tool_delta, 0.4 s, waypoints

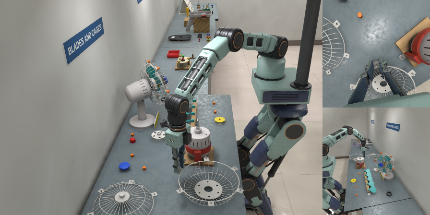R 22 791 1003, -1 100 0, 55 0 83, 19. Base. Camera 863, -3 46 89, 100 6 0

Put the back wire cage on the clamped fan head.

R498508340500500497481
